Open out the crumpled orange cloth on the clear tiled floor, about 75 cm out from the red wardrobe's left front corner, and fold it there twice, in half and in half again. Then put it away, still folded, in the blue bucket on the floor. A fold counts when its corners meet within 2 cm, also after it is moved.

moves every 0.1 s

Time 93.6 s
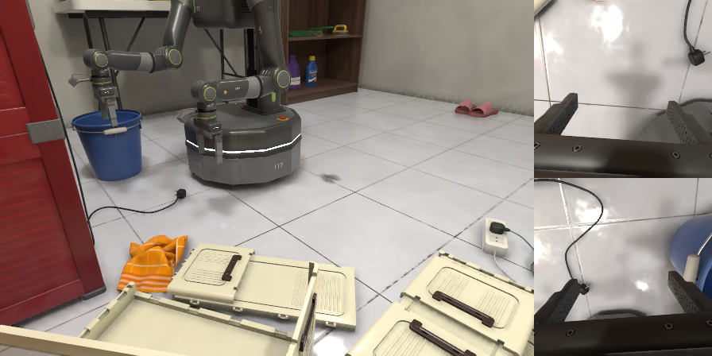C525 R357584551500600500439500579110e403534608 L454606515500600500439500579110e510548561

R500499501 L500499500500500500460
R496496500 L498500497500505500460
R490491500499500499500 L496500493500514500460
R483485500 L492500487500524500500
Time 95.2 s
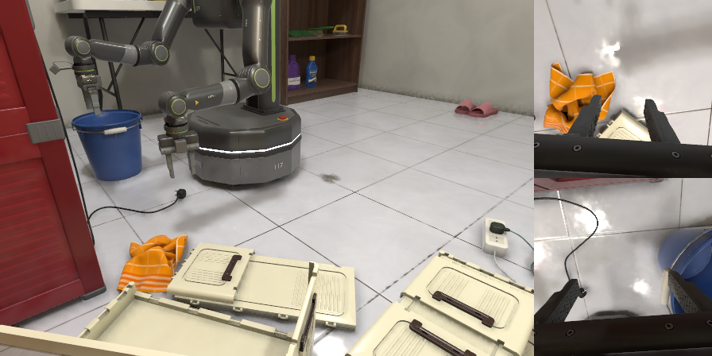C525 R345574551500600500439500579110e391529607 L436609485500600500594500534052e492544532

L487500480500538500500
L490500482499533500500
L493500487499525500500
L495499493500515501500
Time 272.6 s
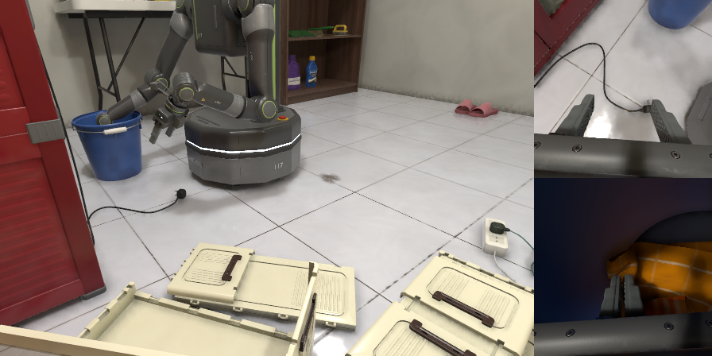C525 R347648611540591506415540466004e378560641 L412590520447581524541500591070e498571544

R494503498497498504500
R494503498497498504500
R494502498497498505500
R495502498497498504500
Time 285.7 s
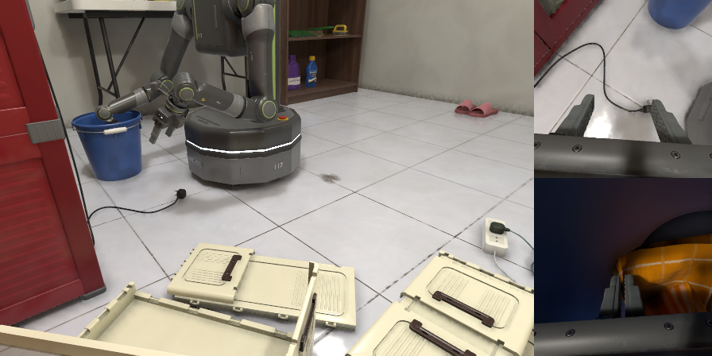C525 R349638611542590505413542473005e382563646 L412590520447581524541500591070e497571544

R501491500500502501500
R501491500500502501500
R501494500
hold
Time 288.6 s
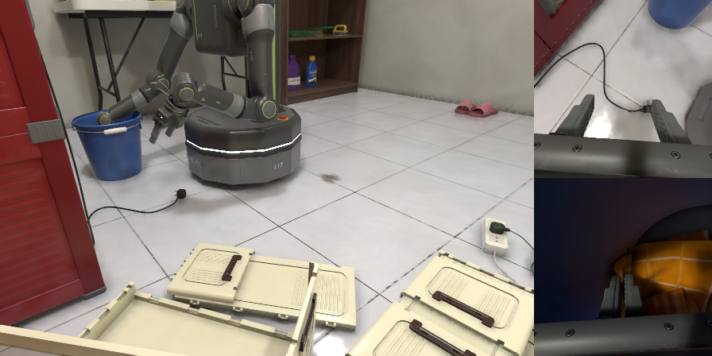C525 R348646611542590506413542474005e379561642 L412590520447581524541500591070e497571544

R493503498497498504500
R492504498497498505500
R493504498498498505500
hold
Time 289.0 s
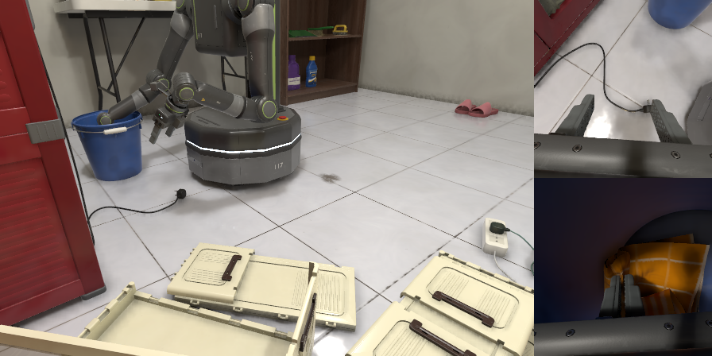C525 R345648610536593504411536471005e380561642 L412590520447581524541500591070e497571544

R499500500499500501500
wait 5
R500499500500500500528
hold
hold
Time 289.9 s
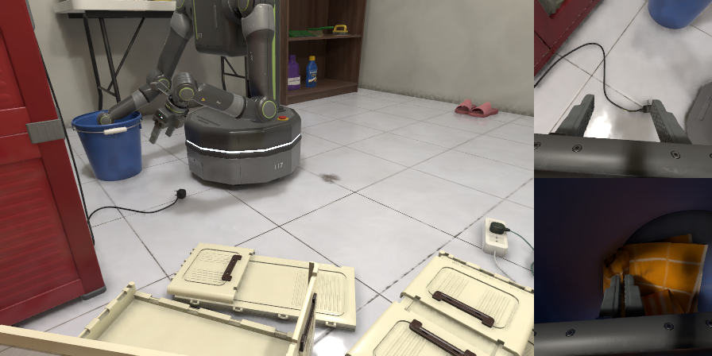C525 R345648610536593503411535470005e380561642 L412590520447581524541500591070e497571544

hold
hold
hold
hold
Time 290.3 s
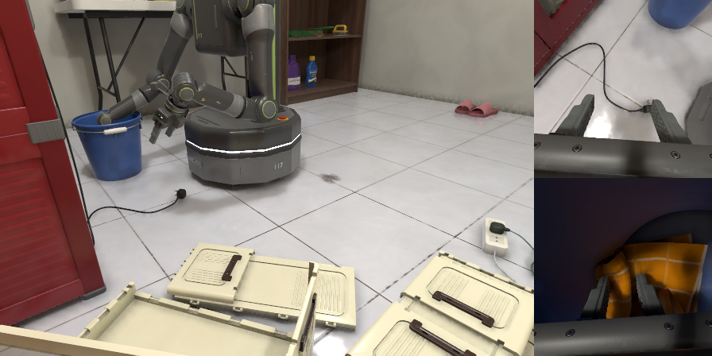C525 R345648610536593503411535470033e380561642 L412590520447581524541500591070e497571544

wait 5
R500498500
R498492500500499501500
R496485499500499502500
R494482499499499503500
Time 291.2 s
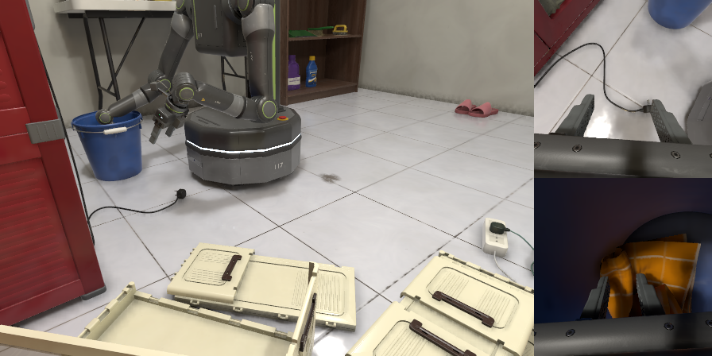C525 R344644610534594503411533469033e381562644 L412590520447581524541500591070e497571544

R492481500500498504500
R487478501502496508500
R483475502504493513500
R479475503506492515500
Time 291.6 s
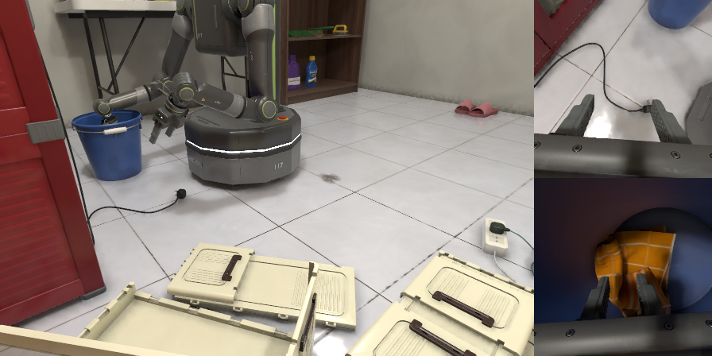C525 R337634610519598509409521463033e384564647 L412590520447581524541500591070e497571544

R477478504507491515500
R473481505509490515500
R472484506511490515500
R474486505510491513500
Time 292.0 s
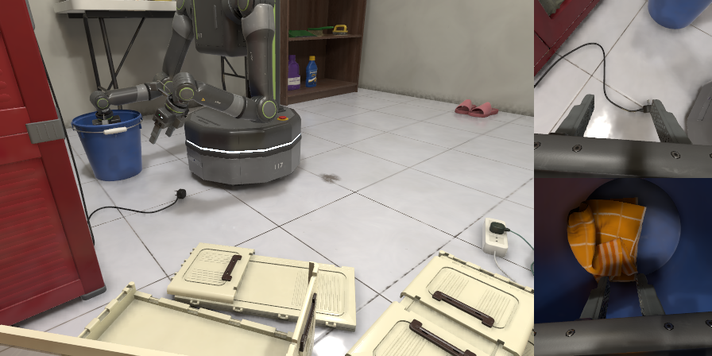C525 R326626613494597524412507452033e386565645 L412590520447581524541500591070e497571544

R479490505508493511500
R487494504505496506500
hold
hold
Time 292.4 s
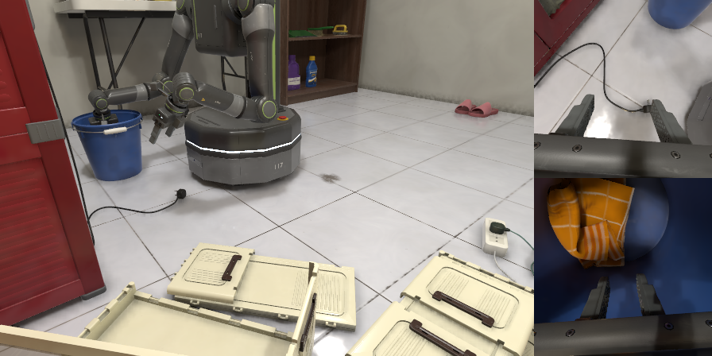C525 R321624614486595529415504448033e385564643 L412590520447581524541500591070e497571544

R500500500500500501500
hold
R501499500500500500500
R501499500
R500501501500500500497
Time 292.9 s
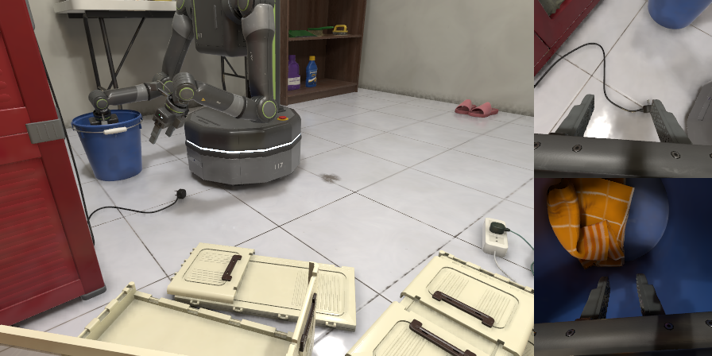C525 R321625614486594530415503448033e386565643 L412590520447581524541500591070e497571544

R498509505501499501500
R497518509502497501500
R496525512502496501500
R495528514502496502500
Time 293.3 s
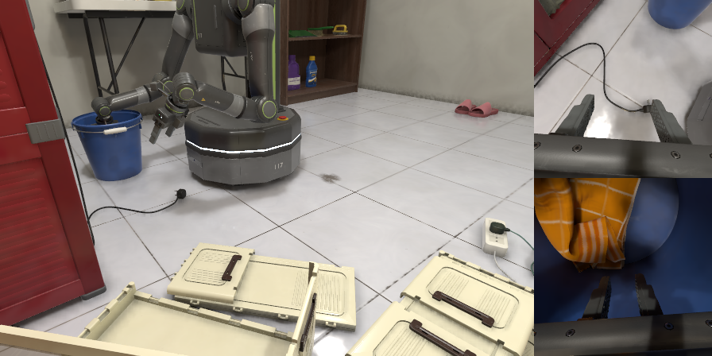C525 R319633618483593532417504444030e385565643 L412590520447581524541500591070e497571544

R495527513502495501500
R496526510502494499500
R496524508502494498500
R497523507502494498500
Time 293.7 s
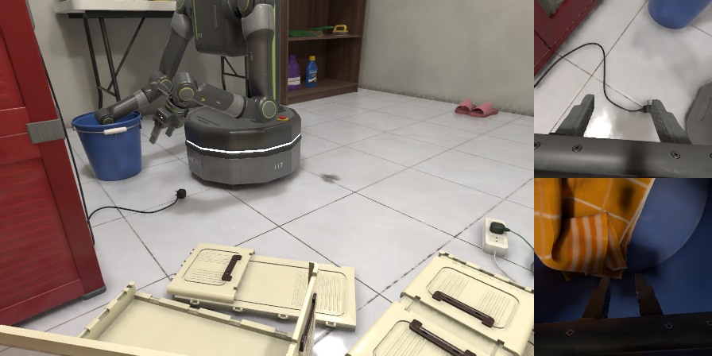C525 R318644622482593533421507439030e382563641 L412590520447581524541500591070e497571544

R499519505502495499500
R502516504501496499500
R503513502500497499500
R503511501501497499500
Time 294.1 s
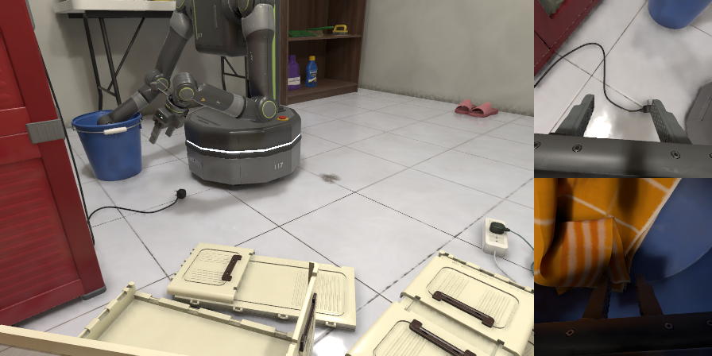C525 R318653624482592534426510433030e379560638 L412590520447581524541500591070e497571544

R502508500
R502506500
hold
hold
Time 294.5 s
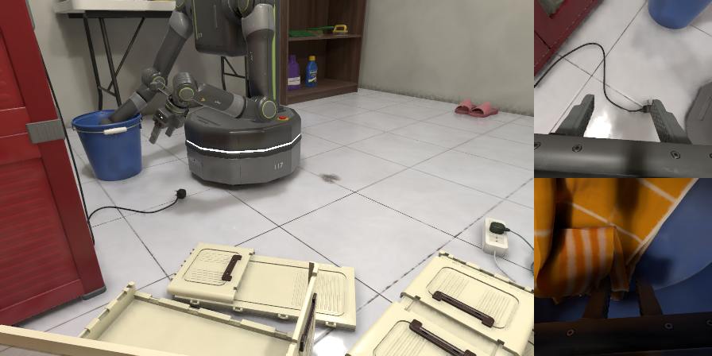C525 R318655624481592534427510432030e377559635 L412590520447581524541500591070e498571544

hold
hold
hold
hold
R501499501
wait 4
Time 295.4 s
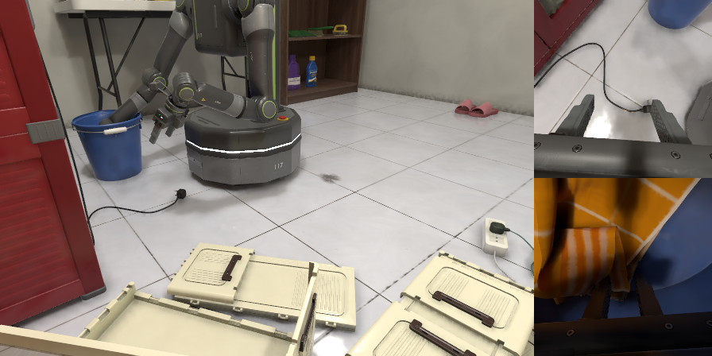C525 R319655624482592534427510433030e378559635 L412590520447581524541500591070e498571544

R500499500500500500490
R500498500500500500490
R500498500500500500490
hold
hold
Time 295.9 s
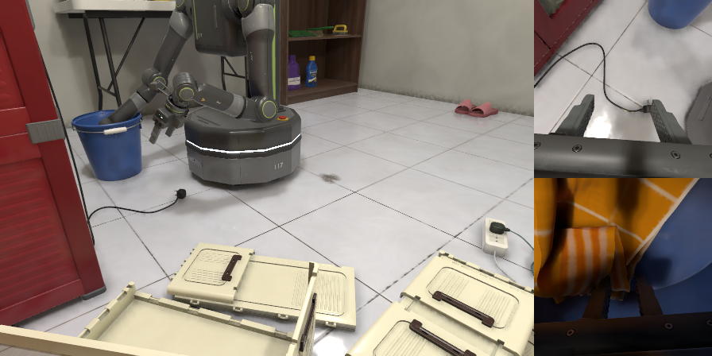C525 R319655624482592534427511433030e377559635 L412590520447581524541500591070e497571544

hold
hold
R500499500500500500490
R501499500500500500490
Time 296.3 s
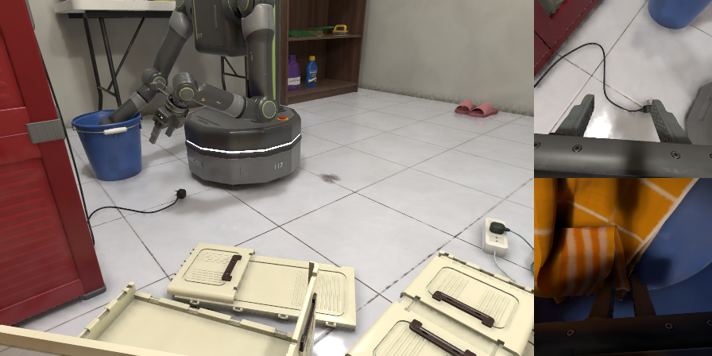C525 R318655624482592534427511433020e377559635 L412590520447581524541500591070e497571544

R501499501499500500490
R501499501
R500499500500500500492
R500499500500500500495
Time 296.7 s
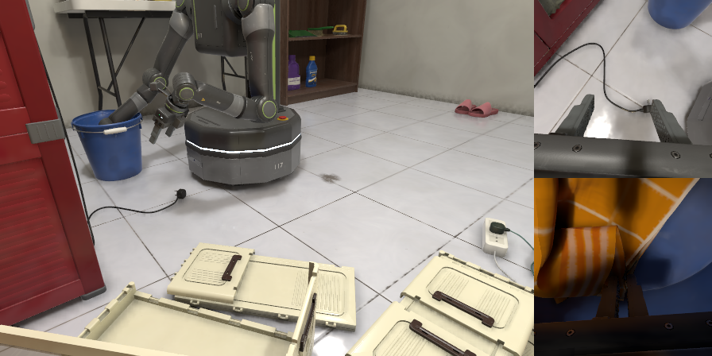C525 R319655624482592534427510433009e378559636 L412590520447581524541500591070e497571544

R500499500500500500495
R500499500500500500495
hold
hold
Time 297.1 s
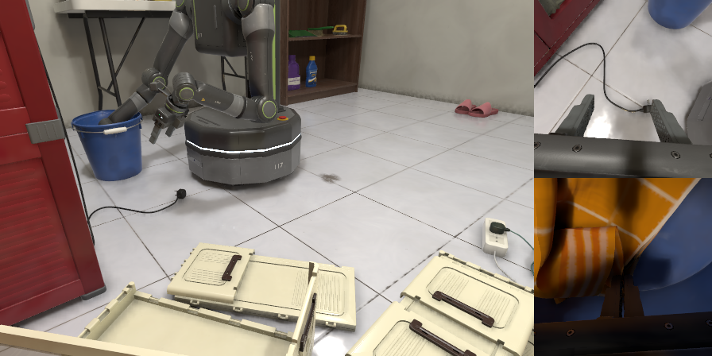C525 R319655624482592534427510432003e377559635 L412590520447581524541500591070e497571544

hold
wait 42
R501497501
R501494501501500499500
R501491502502500497500
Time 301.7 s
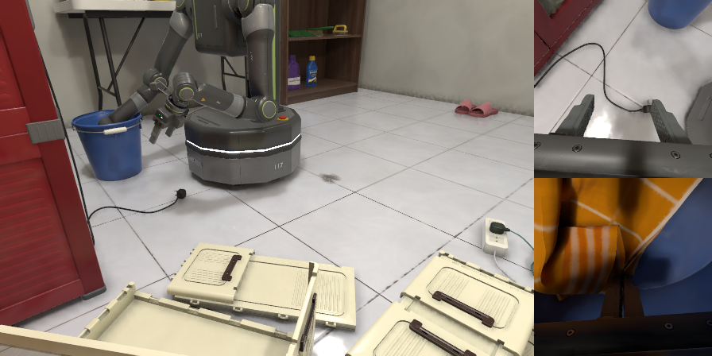C525 R319654624483592535427512433003e378559636 L412590520447581524541500591070e497571544

R501489502503499497500
R502489504503498497500
R501490504503497498500
R500490504504496498500
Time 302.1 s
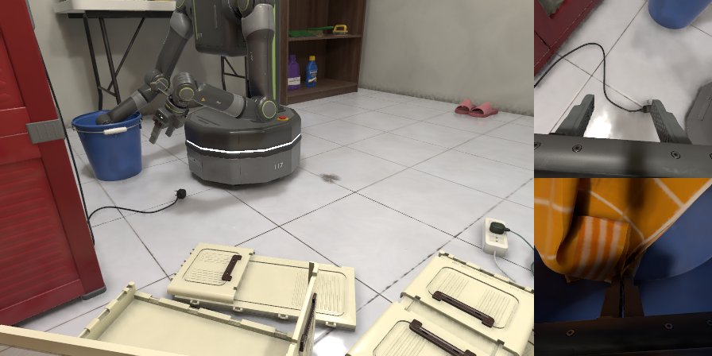C525 R319649626485591539430518431003e379560638 L412590520447581524541500591070e497571544

R499490504504495499500
R499492503503496499500
R500496502
R500498500501500500500
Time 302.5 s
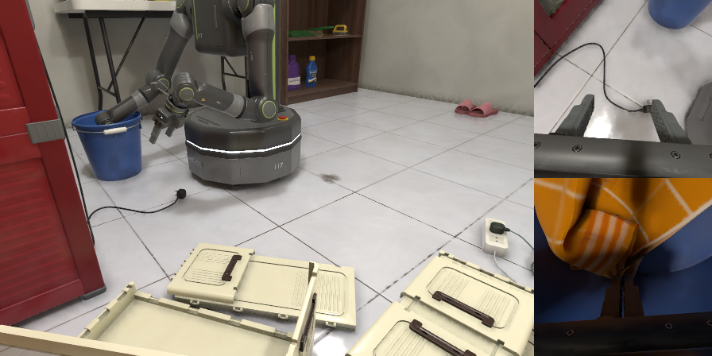C525 R319647627485590541434522428003e380561639 L412590520447581524541500591070e497571544

hold
hold
hold
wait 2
R500503498498502501500
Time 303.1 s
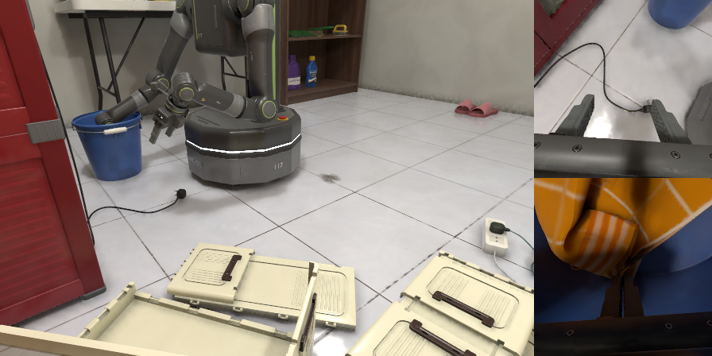C525 R319647627485590542433522429003e380561638 L412590520447581524541500591070e497571544

R501507496496503502500
R501508495495503502500
R501508495495504502500
R500507496496503502500
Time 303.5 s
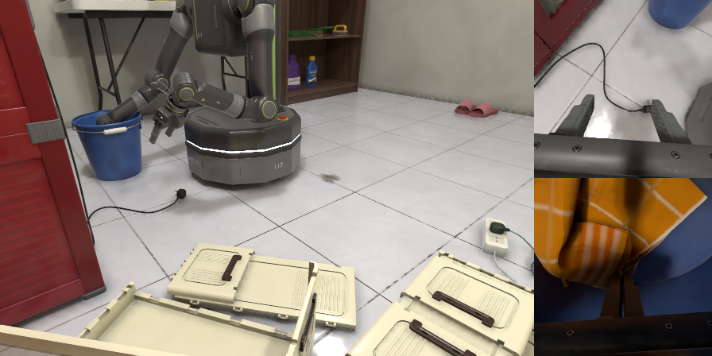C525 R319651625484592536429515431003e379561638 L412590520447581524541500591070e497571544

R500506498498502502500
R499506498498502502500
R499506498498501502500
R499503500499501501500
